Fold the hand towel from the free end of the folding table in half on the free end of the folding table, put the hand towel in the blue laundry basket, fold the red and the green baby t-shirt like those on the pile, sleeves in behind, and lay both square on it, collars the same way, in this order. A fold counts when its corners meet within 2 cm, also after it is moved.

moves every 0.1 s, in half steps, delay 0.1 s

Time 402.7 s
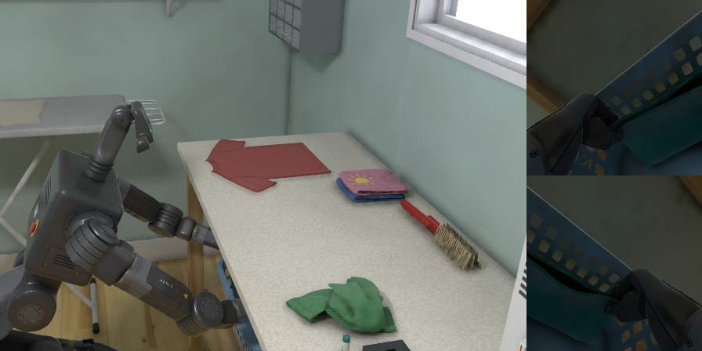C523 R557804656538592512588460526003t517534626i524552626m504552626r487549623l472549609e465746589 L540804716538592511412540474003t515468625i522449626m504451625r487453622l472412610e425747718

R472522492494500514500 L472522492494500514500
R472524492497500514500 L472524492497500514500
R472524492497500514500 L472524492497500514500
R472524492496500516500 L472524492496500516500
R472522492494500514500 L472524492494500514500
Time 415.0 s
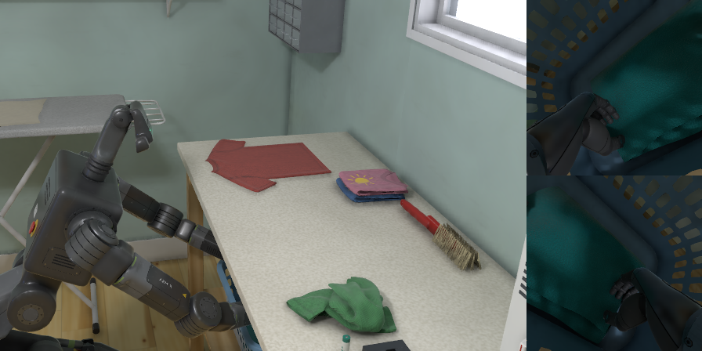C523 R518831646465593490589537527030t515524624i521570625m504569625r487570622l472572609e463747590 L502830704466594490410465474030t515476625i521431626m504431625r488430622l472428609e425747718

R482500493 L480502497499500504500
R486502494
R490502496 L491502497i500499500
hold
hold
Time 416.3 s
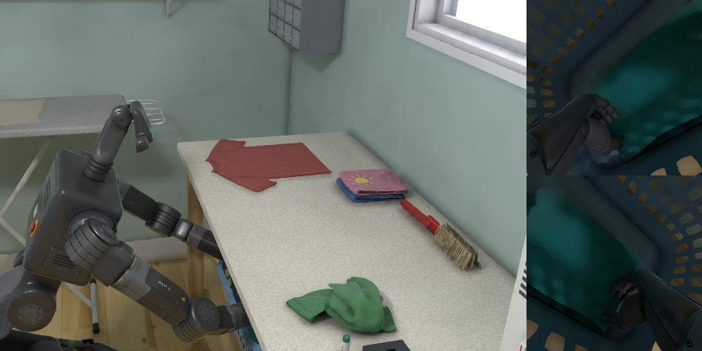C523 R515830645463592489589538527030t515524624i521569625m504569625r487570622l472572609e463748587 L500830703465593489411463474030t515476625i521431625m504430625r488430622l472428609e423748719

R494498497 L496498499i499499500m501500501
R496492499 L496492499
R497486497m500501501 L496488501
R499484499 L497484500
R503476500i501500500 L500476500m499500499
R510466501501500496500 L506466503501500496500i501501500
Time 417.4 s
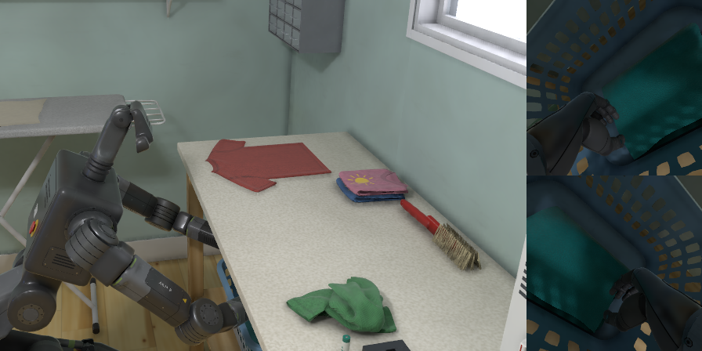C523 R520816647470595491591531527030t515524624i521569625m504570626r487570622l472572609e466746582 L503817704470595491409469474030t515476625i521431625m504430625r488430622l472428609e421745726

R504482501 L504480501
R500496500
hold
hold
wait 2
L497500500
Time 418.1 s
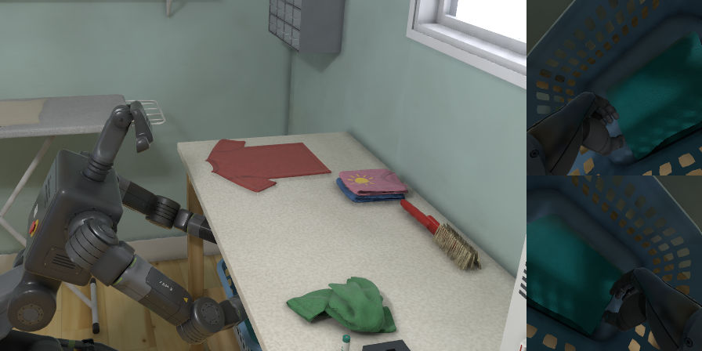C523 R521814647470595491591531527030t515524624i521569625m504570626r487570622l472572609e466745582 L504814704470595491409469473030t515476625i521431625m504430625r488430622l472428609e422744726

hold
hold
R500498500
L500498500
hold
R499494499501498499500 L500494497500500497500
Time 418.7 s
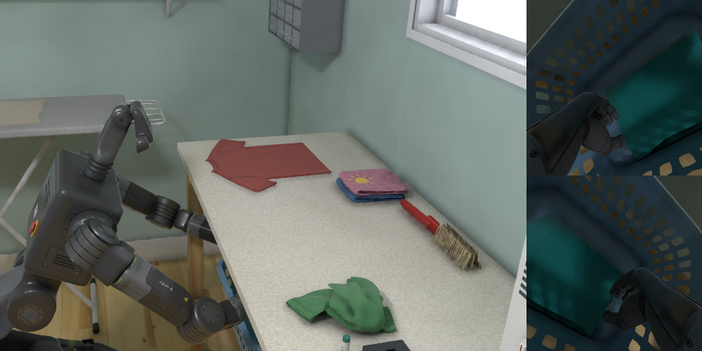C523 R521814647470595491591531527030t515524624i521569625m504570626r487570622l472572609e466745582 L504815704470595491409469473030t515476625i521431625m504430625r488430622l472428609e422744726

R503474500504498487500 L503472497503500489500
R507450501505500477500e504496465 L508450497507500479500
R509436503507502473500 L511436494508500472500
R509436503508500472500 L511438494508500472500e482494527
R509440503510500473500 L511438494507500473500e486492523
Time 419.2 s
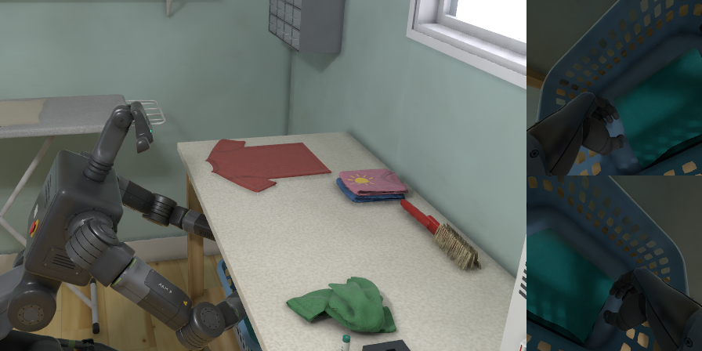C523 R523805648486599495595515528030t515524624i521569625m504570626r487570622l472572609e467744575 L506805704485599496405485472030t515476625i521431625m504430625r488430622l472428609e418744731

R510440501508500472500 L513438496507500473500e487494519
R511446503508500472500 L514446500507500470500
R514454503507500470500 L514454503508500469500
R516458504508500469500 L514460503508500469500
R516458504508500469500 L514460503508500469500
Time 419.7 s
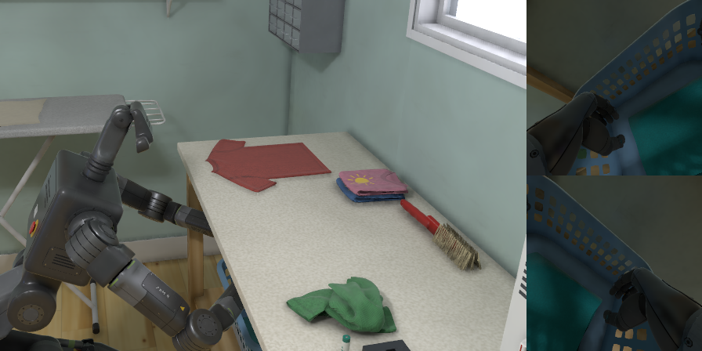C523 R528791649512599503595488528030t515524624i521569625m504570626r487570622l472572609e466744568 L511792704511599503405512472030t515476625i521431625m504430625r488430622l472428609e414744736

R514460506510500470500 L516458504508500469500
R514460506510500470500 L516460504508500469500
R516460504510500467500 L516460504508500469500
R514460503510500467500e491506492 L514460506508500469500e489506500
R516460504508500469500 L514460503508500469500e490506499
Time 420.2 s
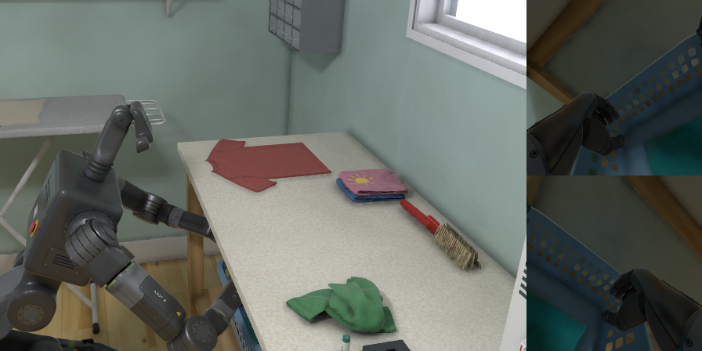C523 R533780650541590512587457525030t515524624i521569625m504570626r487570622l472572609e462747564 L517780706541591511413542474030t515476625i521431625m504430625r488430622l472428609e409746737

R516460504508500469500 L516460504510500467500e491510494
R514462506508500469500 L517462505510498467500
R513460504508500469500 L514460506508500469500
R504452501508500472500 L503452500507500473500
R491446497508500474500 L491446497508500474500
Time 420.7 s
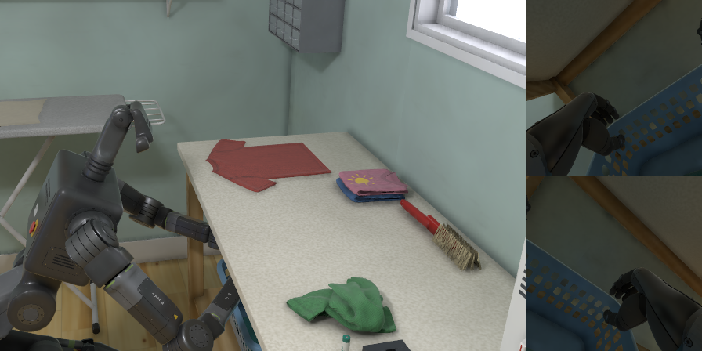C523 R538769652563575519572434521030t515524624i521569625m504570626r487570622l472572609e460749563 L521769707563575518428566479030t515476625i521431625m504430625r488430622l472428609e405749736

R486442494507500476500 L486442494507500476500e487504504
R482442493505500477500 L480442495505500477500e487502507
R469454492504500484500 L469452492504500484500e482502510
R453464488503500491500 L453464488503500491500e476504513
R445468485503500494500 L446468486503500494500e473502513
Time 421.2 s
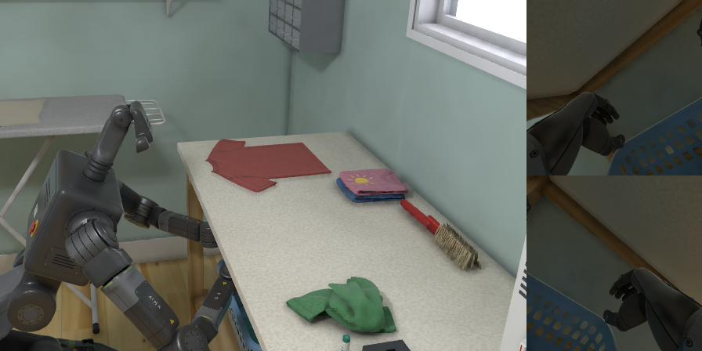C523 R533757650574563522561423518030t515524624i521569625m504570626r487570622l472572609e458750560 L516757705574564521439577482030t515476625i521431625m504430625r488430622l472428609e402750737

R443468484501500496500 L445468485501500496500e473502513
R446468484501500496500 L446466484501500496500e475502512
R449472486501500496500 L448472485501500496500e477502509
R467482490 L467482490
hold
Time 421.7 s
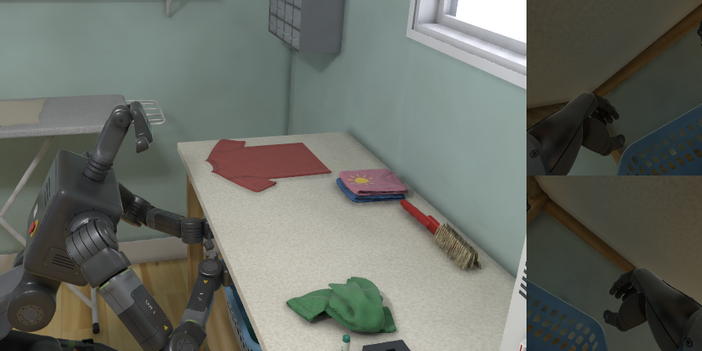C523 R519749646577560523558420517030t515524624i521569625m504570626r487570622l472572609e454752554 L503749701577560522442580483030t515476625i521431625m504430625r488430622l472428609e395751741

hold
R500498500 L500498500
hold
hold
B499500500
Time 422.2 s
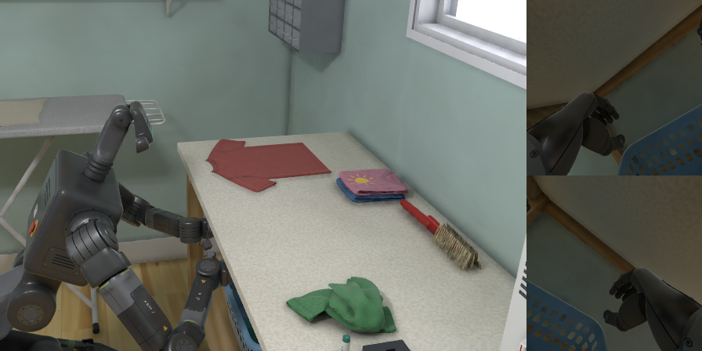C523 R519749646577560523558420517030t515524624i521569625m504570626r487570622l472572609e453752553 L503749701577560522442580483030t515476625i521431625m504430625r488430622l472428609e394751741

B494500500
B483500500
B470500500
B458500500
B449500500
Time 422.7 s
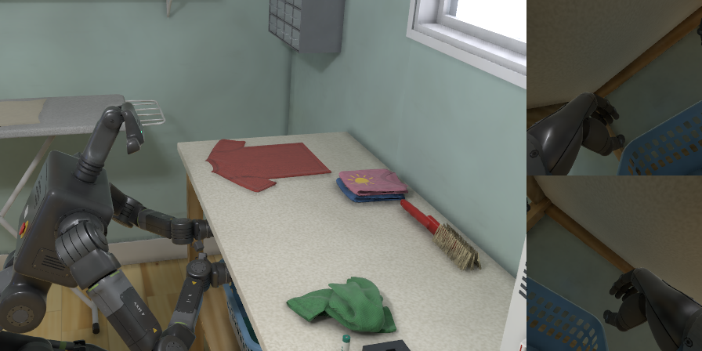C523 R510749644577560523558420517030t515524624i521569625m504570626r487570622l472572609e447752551 L494749699577560522442580483030t515476625i521431625m504430625r488430622l472428609e387751739

B443500500
B439500500
B437500500
B437500500
B440500500
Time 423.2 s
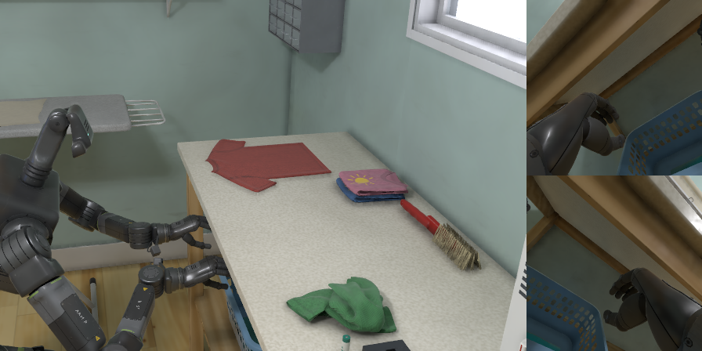C523 R479749634577560523558420517030t515524624i521569625m504570626r487570622l472572609e416752542 L462749689577560522442580483030t515476625i521431625m504430625r488430622l472428609e357751730

B445500500
B453500500
B462500500
B473500500
L500498500 B485500500
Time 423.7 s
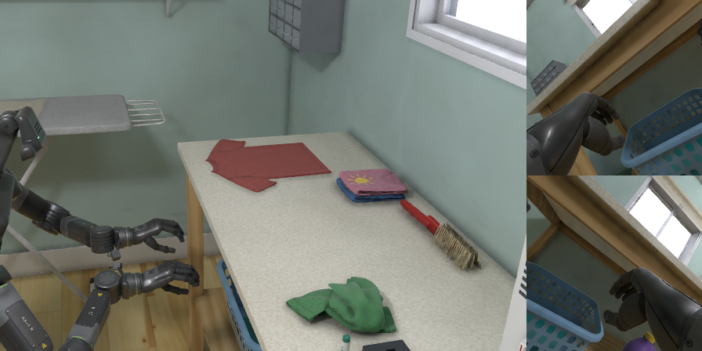C523 R452749626577560523558420517030t515524624i521569625m504570626r487570622l472572609e387752534 L436749682577560522442580483030t515476625i521431625m504430625r488430622l472428609e328751721

hold
hold
hold
hold
hold
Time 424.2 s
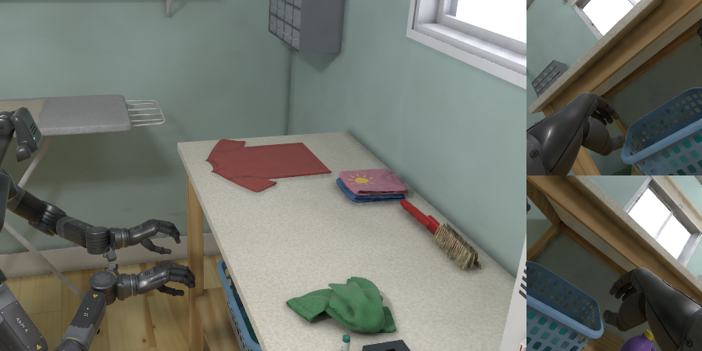C523 R452749626577560523558420517030t515524624i521569625m504570626r487570622l472572609e386752533 L436749681577560522442580483030t515476625i521431625m504430625r488430622l472428609e327751721

hold
hold
R499496499 L499496499
R497486500e486504506 L499486499e493506487
R497472500501500499500e465506516 L499472499500500497500e480506469
R497458500e449496520 L497458500e471496458
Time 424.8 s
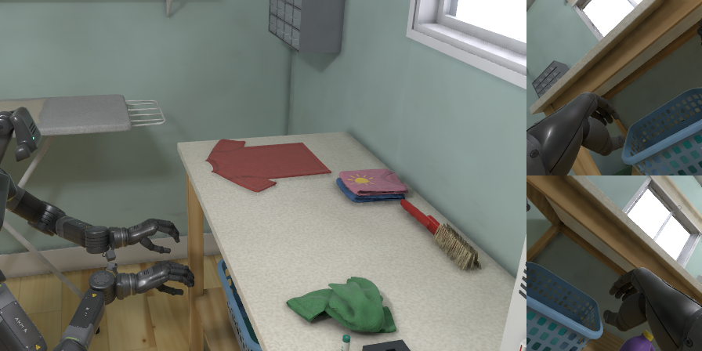C523 R451747626577560523558420517030t515524624i521569625m504570626r487570622l472572609e383752534 L435747681577560522442580483030t515476625i521431625m504430625r488430622l472428609e325751718

R499450499500500497500e445480522 L497450500e468482452
R499442499e447470526 L497444500501500499500e471472449
R499440499e451466527 L499442499e475468451
R499446499e456464525 L500446500e480464458
R500454500e463460520 L500452500e483460463
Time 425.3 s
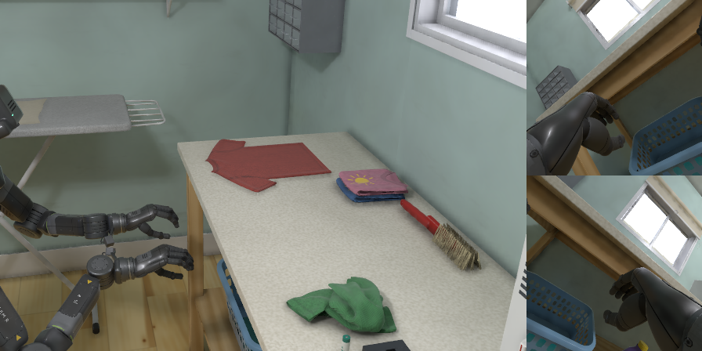C523 R451734626578559523556419517030t515524624i521569625m504570626r487570622l472572609e372747539 L435735681578559522444581484030t515476625i521431625m504430625r488430622l472428609e319746709

R500460500e468456516 L497458500e483458466
R499458501501500499500e469454517 L497458500e483458466
R497454500e468456519 L499456499e484456468
R499456499e470456519 L499456499e487456468
R499456499e472456520 L500456500e488456469
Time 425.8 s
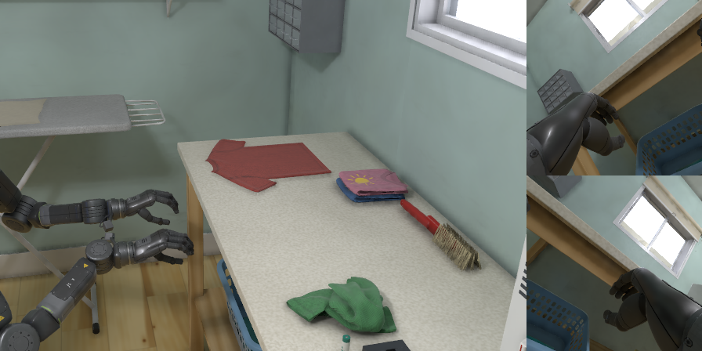C523 R451723626578558523556419516030t515524624i521569625m504570626r487570622l472572609e363736543 L435723681578559522444581484030t515476625i521431625m504430625r488430622l472428609e314735700

R499458499e472456520 L500456500e488456469
R497458500e473456521 L499458499e490458468
R500460500499500501500e475456520 L497462500e487458468
R499462501e473456521 L497462500e490458468
R499460499e472456523 L500460500499500501500e491458466
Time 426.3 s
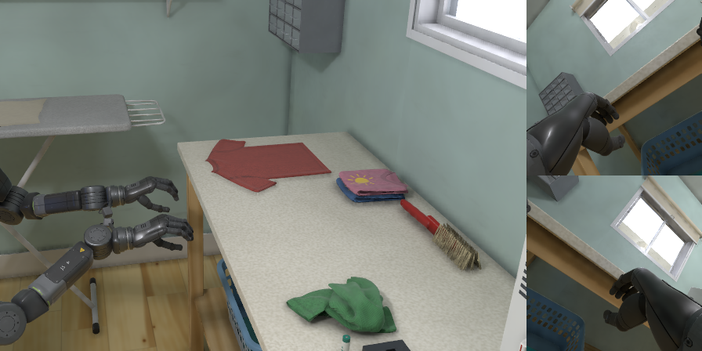C523 R451712626577559523556419517030t515524624i521569625m504570626r487570622l472572609e356724548 L435713681578559522444581484030t515476625i521431625m504430625r488430622l472428609e311724692

R499460499e469458526 L499460499e493458462
R499462499e468458530 L499462499e491460458
R499472499e465460533 L499472499501500501500e490462453
R499484499500500503500e468474533 L500482500e491474455
R500494500e476492530 L499496501e495492465
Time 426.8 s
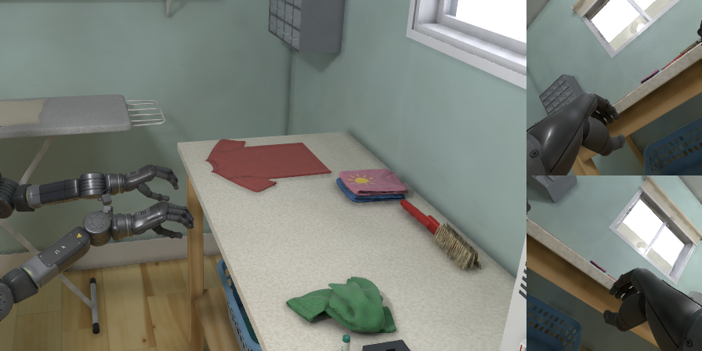C523 R451703626577559523557419517030t515524624i521569625m504570626r487570622l472572609e346712557 L435703681577560522443580483030t515476625i521431625m504430625r488430622l472428609e308712679

Le498502482
hold
L499492499500500500500
hold
hold
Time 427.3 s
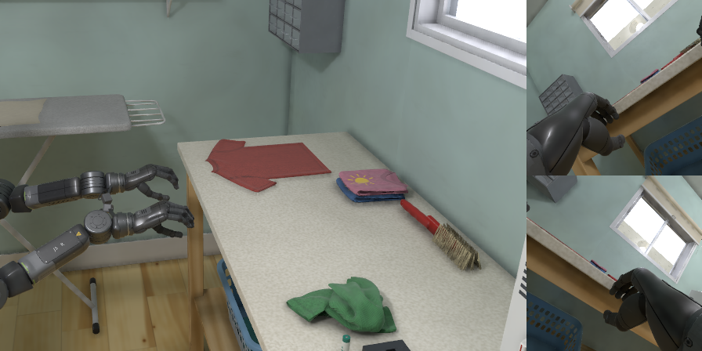C523 R452703626576560523558420517030t515524624i521569625m504570626r487570622l472572609e344712559 L435704682577560522442580483030t515476625i521431625m504430625r488430622l472428609e308712677

R491464494496492510500t500494500i500506501m500505500r500505500l500506500e549478444 L493462504497506511500t500506500i500494500m500495500r500494500l500495500
R484434493490482521500t500489500i500512501m500511500r500511500l500511500e590454406 L487432507495512523500t500511500i500489500m500489500r500489500l501492500
R480420492485476527500t500489500i500511500m500511499r500511500e601436406 L482418507496518530500t500516500i500485500m500485500r500485500l500485500
R477426492486476528500l500506500e588432430 L479426504496518533500t500515500i500486500m500486500r500487500l500485499
R477422492486476528500l500503500 L480422506496518530500r500491500
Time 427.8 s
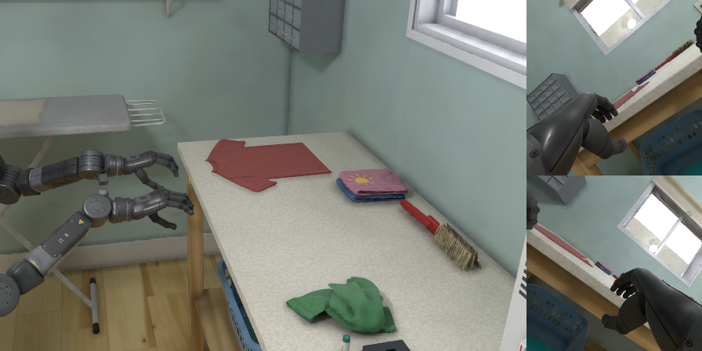C523 R448692625564572527565431530052t515514625i521580626m504581625r487581622l472582609e363701542 L432692683568572514429569487057t515489625i521417625m504417625r488417622l472414609e314702699

R479422493486476528500 L480422506496518530500
R479420493486476528500 L482420507495520531500
R479424493488476527500 L482422507495520531500
R477438495487474521500 L483436506497520525500
R477452495485472516500 L482452504502520521500
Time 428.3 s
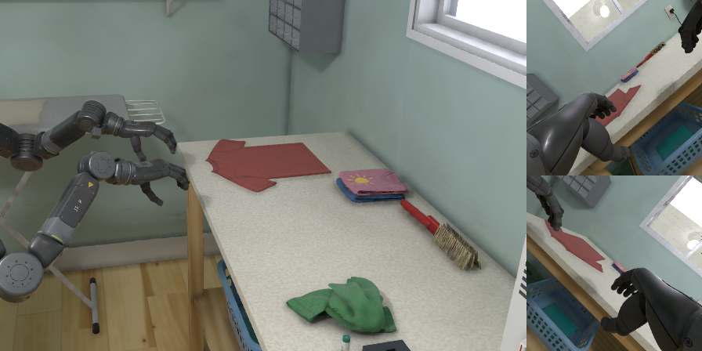C523 R442674623539588527571452552055t515512625i521581625m504582625r487582622l472584609e379683536 L427673684547588502412547498070t515496625i521411625m504411625r488411622l472408608e324683713

R477460495485472513500 L480462506503520520500
R476460496485472513500 L480460509504520518500
R474460495485472513500 L482460507504520518500
R476462496483474511500 L482462507504520518500
R476462496485474510500 L483462506504520518500
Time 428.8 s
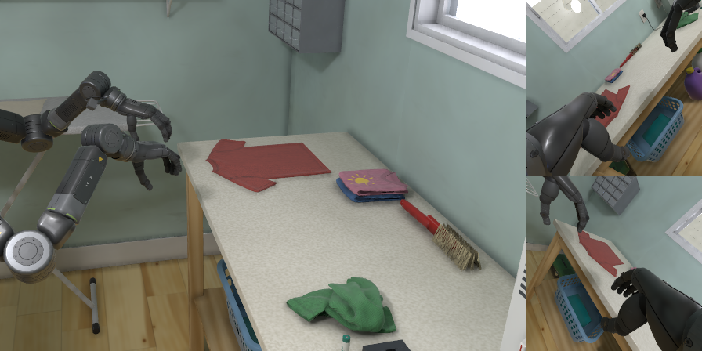C523 R437665622524594522561467572055t515512625i521581625m504582625r487582622l472584609e385673535 L423665686533594498407533514070t515496625i521411625m504411625r488411622l472408608e328674718

R475462497486472511500 L482462507504520518500
R476462496485472513500 L480462506506520520500
R476462496483474511500 L482462504506520520500
R476462496483474511500 L482462504504520518500
R473462496485474510500 L483464506504520518500
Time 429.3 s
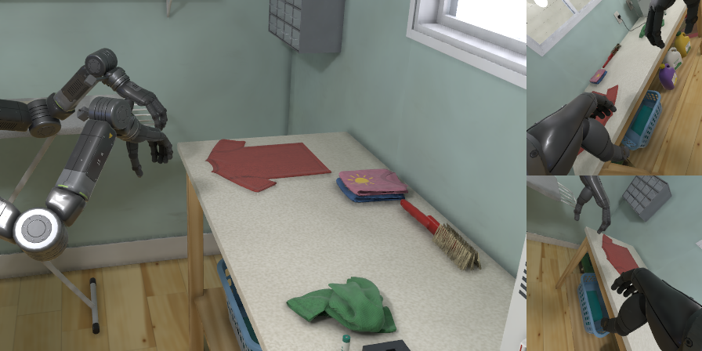C523 R430656620510599512544485589055t515512625i521581625m504582625r487582622l472584609e390661539 L418656687516599498407515532070t515496625i521411625m504411625r488411622l472408608e333662719

R473462496485472510500 L482462507504520518500
R476466496485474510500 L482464504504520518500
R486478497490484507500 L487476502503512511500
R493490499 L494488500
L497496500500500500500
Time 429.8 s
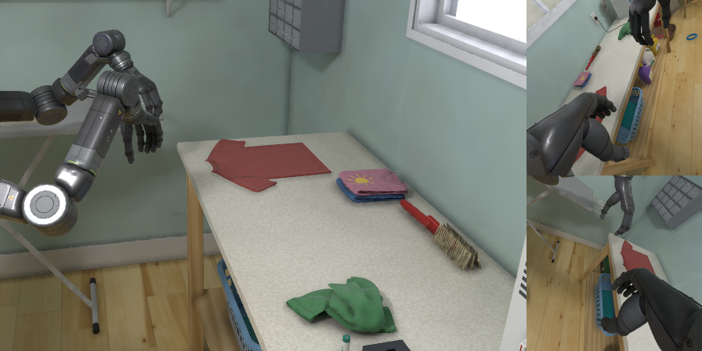C523 R425648619501600500524500597055t515512625i521581625m504582625r487582622l472584609e394651545 L413648689500600500412500548070t515496625i521411625m504411625r488411622l472408608e339652718

hold
hold
B502501499
B507505496
R500498500 B513510492
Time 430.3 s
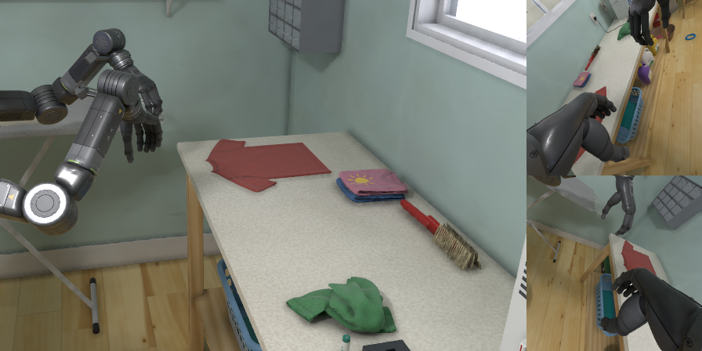C523 R425648619501600500524499597055t515512625i521581625m504582625r487582622l472584609e394651545 L414647689500600500412500548070t515496625i521411625m504411625r488411622l472408608e340652719

B521515488
B528520484
B534524480
L500500503 B540528477
B545531474
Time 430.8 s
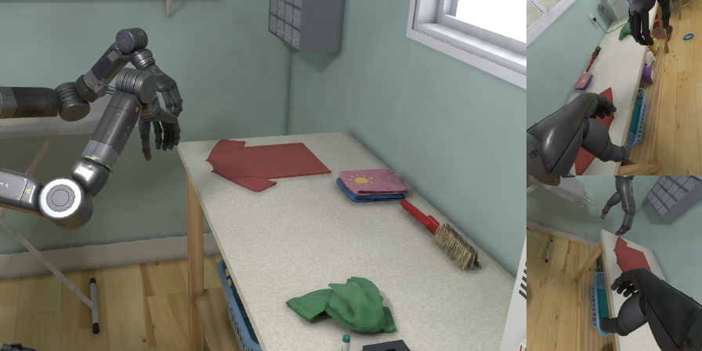C523 R439648626501600500531500595055t515512625i521581625m504582625r487582622l472584609e403651554 L432648696500600500416500554070t515496625i521411625m504411625r488411622l472408608e360652730

B548533472
B551536470
B554538468
B557539467
B557539467
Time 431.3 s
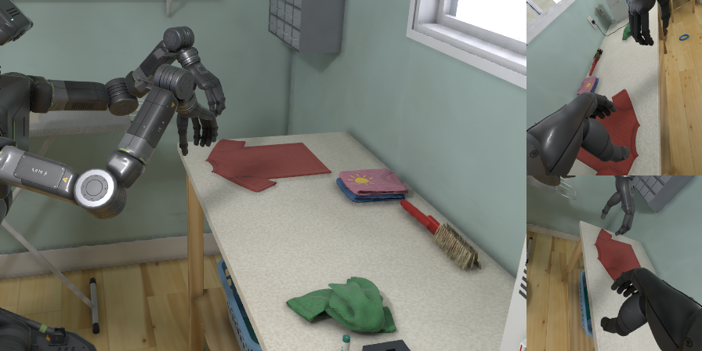C523 R463648635501600500542500591055t515512625i521581625m504582625r487582622l472584609e419651567 L465648705500600499423501563070t515496625i521411625m504411625r488411622l472408608e397652748

B556539467
B555538468
B554537469
B550534471
B546532473
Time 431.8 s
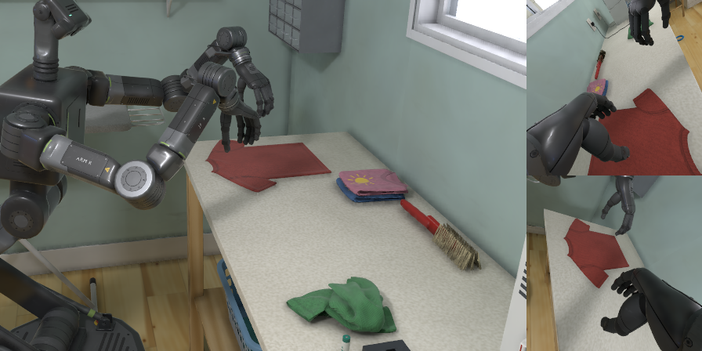C523 R487648641500600500551500586055t515512625i521581625m504582625r487582622l472584609e434651577 L496648711500600499430500571070t515496625i521411625m504411625r488411622l472408608e430652759

B542529476
B536526479
B530522482
B524517486
B517512490
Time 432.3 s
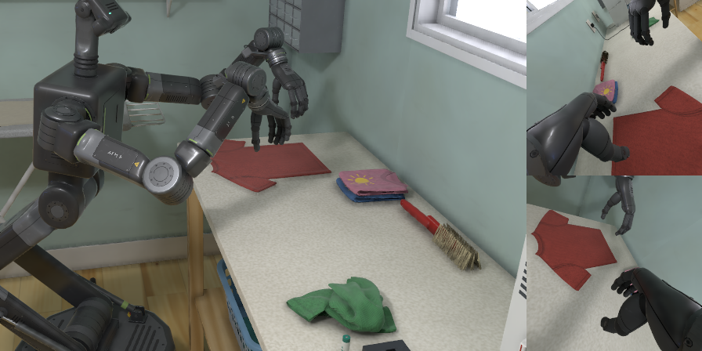C523 R506648643500600500559500581055t515512625i521581625m504582625r487582622l472584609e449651585 L522648712500600499436500577070t515496625i521411625m504411625r488411622l472408608e463652767

B510507494
hold
hold
R490514513500486500500t500502500i500499500m500499500r500499500l500499500 B500500500
R490534530500472500500m500500501r500497500l500496500
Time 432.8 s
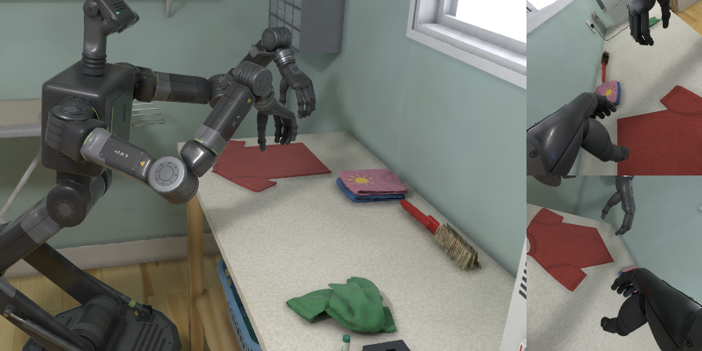C523 R507649644501600500557500582054t515512625i521581625m504582625r487582622l472584609e451652587 L524647712500600500437501578070t515496625i521411625m504411625r488411622l472408608e467652768

R491546538500464500500t501508499i500496500m500498500l500497500
R491542538501464501500t500501500i500499500m500500501
R486540537503466500500t500506500i500496500m500497500
R485540536501466499500t500498500i500499500
R485542536500464500500
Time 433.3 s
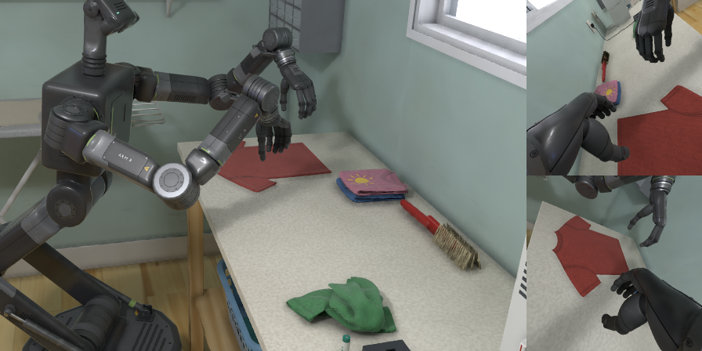C523 R505659653500600501532499595046t515518624i521578625m504580626r487580622l472581609e452657591 L525648712500600499437500578070t515496625i521411625m504411625r488411622l472408608e467652767

R485542536500464500500t500497500
R486542537500466500500
R488540535501466499500
R485540536503464500500
R485540536501464501500
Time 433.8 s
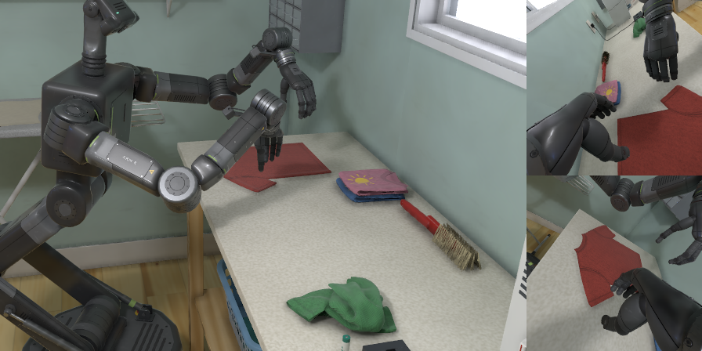C523 R501672663500600502497498600048t515515624i521578625m504579625r487580622l472581609e453664599 L525648712500600499437500578070t515496625i521411625m504411625r488411622l472408608e467652767

R486540537500466500500
R488540533500468500500e507502524
R490542524500476500500e503498508
R493540513500488500500e497504500
R496540507501496499500
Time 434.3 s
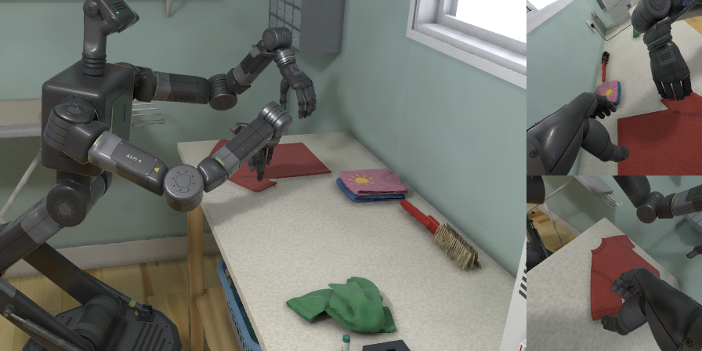C523 R499683671499600501473499596048t515515624i521578625m504579625r487580622l472581609e454665604 L525648712500600499437500578070t515496625i521411625m504411625r488411622l472408608e467652767

R496538507501496499500
R496524504
hold
hold
R499498499
hold
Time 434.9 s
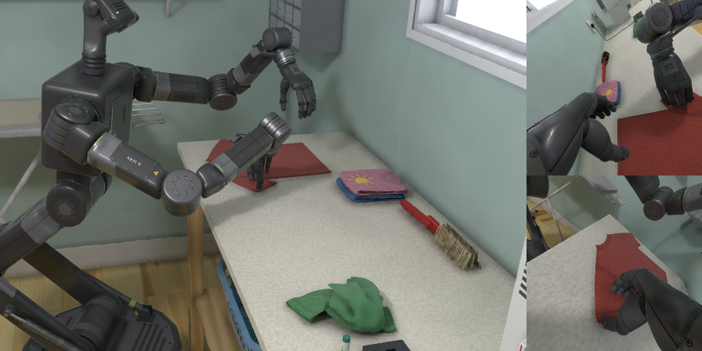C523 R499689672500600502472498596048t515515624i521578625m504579625r487580622l472581609e453668604 L525648712500600499437500578070t515496625i521411625m504411625r488411622l472408608e467652767

R499502499
R497508500
R497510500
R499506499
hold
hold
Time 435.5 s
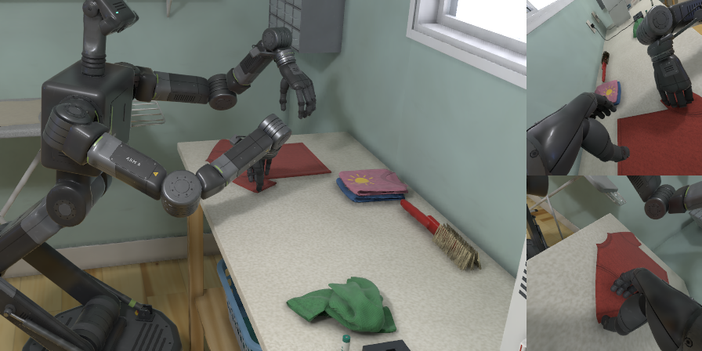C523 R499690672500600502472498596048t515515624i521578625m504579625r487580622l472581609e453668604 L525648712500600499437500578070t515496625i521411625m504411625r488411622l472408608e467652767

R496504501t500503500i500497500m500497500r500497500l500497500
R496504504t500505500i500495500m500495500r500495500l500495500
R496504507m500495500r500494500l500495500
R496504507i500495500m500495500r500494500l500495500
R496504507t500505500i500495500m500495500r500494500l500495500
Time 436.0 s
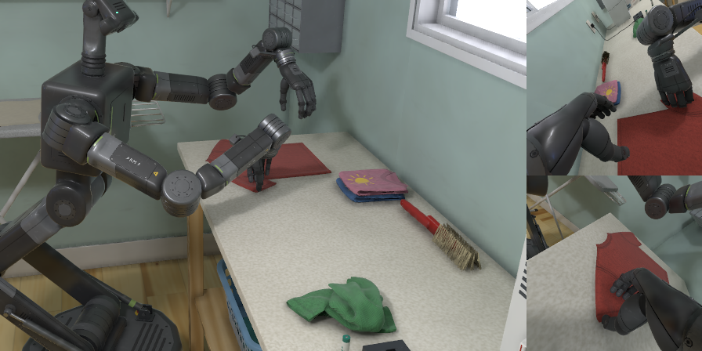C523 R498690673500600501472499596042t515516624i521573625m504574625r487574622l472576609e453668605 L525648712500600499437500578070t515496625i521411625m504411625r488411622l472408608e467652767

R496506507i500495500m500495500r500494500l500495500
R496506507t500505500i500495500m500495500r500494500l500495500
R496506507t500506500i500495500m500495500r500494500l500495500
R494506509i500495500m500495500r500494500l500495500
R494506509t501507500i500495500m500495500r500494500l501495500
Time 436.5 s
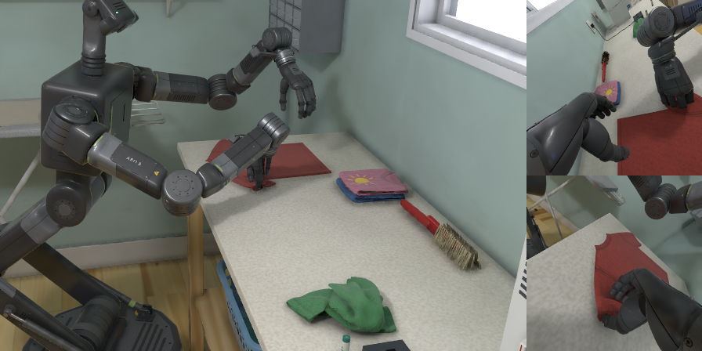C523 R498690675500600501472499596032t514519625i521565625m504566625r487564622l472568609e453668606 L525648712500600499437500578070t515496625i521411625m504411625r488411622l472408608e467652767

R496506507t501507500i500495500m500495500r500494499l501494500
R494506506t501507500i500495500m500495500r500494499l500495500
R496506504t501508500i500495500m500495500r500494500l500495500
Rt501508500i500495500m500494500r500495500l500495500
Rt501509500i500494500m500494500r500495500l500495500
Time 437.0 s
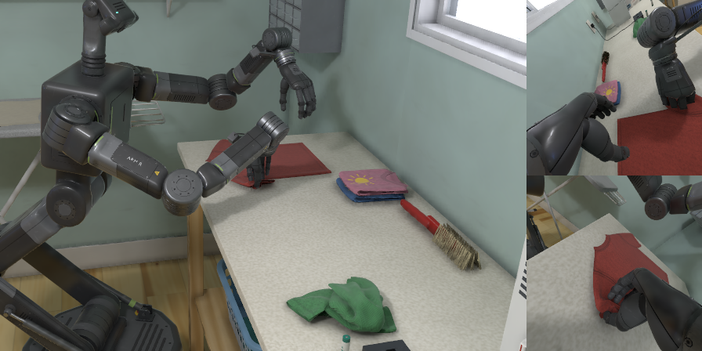C523 R498690676500600501472499596018t514525625i521558626m504558626r487555622l472559609e454669606 L525648712500600499437500578070t515496625i521411625m504411625r488411622l472408608e467652767

Rt501509500i500494500m500494500r500495500l500495500
Rt501509499i500494499m500494499r500495500l500495500
Rt501510499i500494498m500494499r500496500l500494500
Rt501509499i500495499m500495500
Rt501506499i499499500m500499500
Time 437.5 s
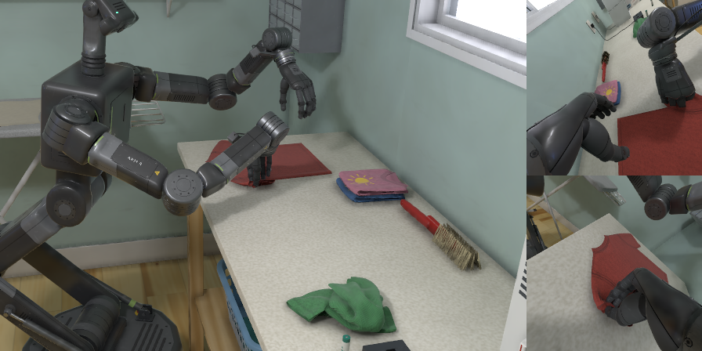C523 R498690676500600501472499596001t514533625i522550625m504550626r487547622l472551610e454669606 L525648712500600499437500578070t515496625i521411625m504411625r488411622l472408608e467652767

Rt501512497i499495499m500497499
Rt502516495i499493497m500496497
Rm500496498
R497502500t502520493i499491496m501494497 L501502499500502500500
R496494501499500501500t503522492i499491496m501494497 L508508494500508500500
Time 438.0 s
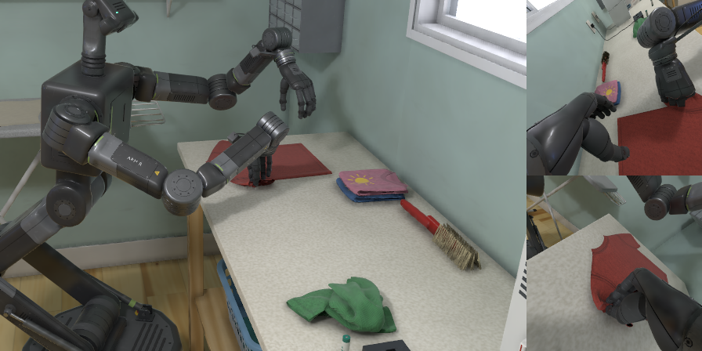C523 R498690676500600502472499596000t514534625i521548625m503549626r487547622l472549609e454669606 L525648712500600499437500578070t515496625i521411625m504411625r488411622l472408608e467652767

R496486504t503523492 L514514494500512500500
R496480504 L515514493501514499500
R494476503 L514514491501514499500
R494476503499500499500e508480497 L514514491501514499500
R494476506e510472493 L515516493501514501500
